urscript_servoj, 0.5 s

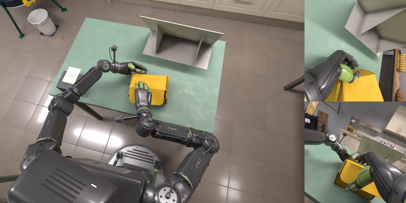R joints 53 29 -63 136 12 -86 77, 435 4 151, 36 36 -86, 90 11 43, 95, tips 15 -8 124, 21 102 125, 4 102 126, -13 102 121, -27 98 106. L joints 57 26 -55 67 98 -50 72, 614 19 77, -13 -98 -13, -72 0 70, 15, tips 15 -32 124, 21 -62 126, 4 -62 125, -13 -62 122, -28 -64 109. Torso joints 353. Base. Camera 165 -174 909, 32 12 -94, 24 -97 -4
servoj([0.9291, 0.5072, -1.1075, 2.3708, 0.2021, -1.5045, 1.3372]) # right
rq_move(4) # right
set_thumb([0.015, -0.008, 0.124]) # right
set_index([0.021, 0.102, 0.125]) # right
set_middle([0.004, 0.102, 0.126]) # right
set_ring([-0.013, 0.102, 0.121]) # right
set_little([-0.027, 0.098, 0.106]) # right
servoj([0.9880, 0.4623, -0.9628, 1.1692, 1.7075, -0.8663, 1.2605]) # left
rq_move(215) # left
set_thumb([0.015, -0.032, 0.124]) # left
set_index([0.021, -0.062, 0.126]) # left
set_middle([0.004, -0.062, 0.125]) # left
set_ring([-0.013, -0.062, 0.122]) # left
set_little([-0.028, -0.064, 0.109]) # left
set_torso([0.353])
set_base([0.000, 0.000, 0.0000])

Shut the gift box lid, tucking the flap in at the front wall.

servoj([0.9298, 0.5196, -1.1312, 2.3027, 0.1637, -1.4116, 1.3370]) # right
rq_move(7) # right
set_thumb([0.015, -0.006, 0.124]) # right
set_index([0.021, 0.101, 0.125]) # right
set_middle([0.004, 0.101, 0.125]) # right
set_ring([-0.013, 0.100, 0.121]) # right
set_little([-0.028, 0.100, 0.105]) # right
servoj([0.9844, 0.4666, -0.9639, 1.1794, 1.7043, -0.8633, 1.2665]) # left
rq_move(214) # left
set_little([-0.027, -0.065, 0.109]) # left
set_base([0.000, 0.000, 0.0001])
